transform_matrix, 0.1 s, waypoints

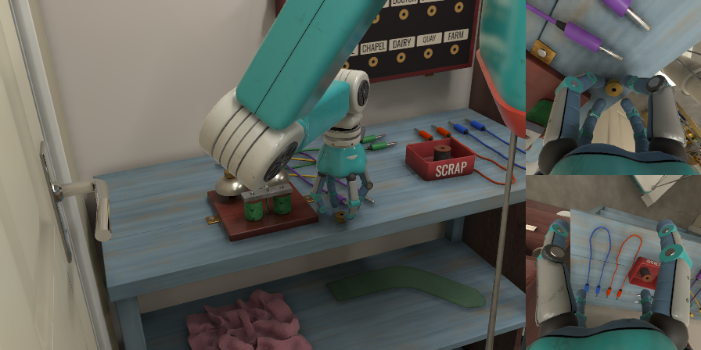R 483 14 981, 0 0 -100, 0 100 0, 126, tips 0 -73 123, 72 0 123, 0 72 123, -72 0 123. L 269 376 828, -1 0 -100, 51 -86 0, 35, tips 0 25 123, 24 0 123, 0 -24 123, -24 0 123. Base. Camera -566 302 1324, 86 22 -45, 22 -97 -5
right matrix: -1.000 0.001 -0.001 0.483 0.001 1.000 0.000 0.014 0.001 0.000 -1.000 0.981; gripper: 0.126; thumb: 0.000 -0.073 0.123; index: 0.072 0.000 0.123; middle: 0.000 0.072 0.123; ring: -0.072 0.000 0.123
left matrix: 0.859 0.511 -0.010 0.269 0.511 -0.859 -0.004 0.376 -0.011 -0.001 -1.000 0.828; gripper: 0.035; thumb: 0.000 0.025 0.123; index: 0.024 0.000 0.123; middle: 0.000 -0.024 0.123; ring: -0.024 0.000 0.123
base: 0.000 0.000 0.000

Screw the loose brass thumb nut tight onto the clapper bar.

right matrix: -1.000 0.001 0.000 0.483 0.001 1.000 0.000 0.015 0.000 0.000 -1.000 0.981
left matrix: 0.855 0.519 -0.009 0.268 0.519 -0.855 -0.006 0.376 -0.011 0.000 -1.000 0.822; gripper: 0.036; index: 0.025 0.000 0.123; middle: 0.000 -0.025 0.123; ring: -0.025 0.000 0.123
base: -0.001 0.000 0.000
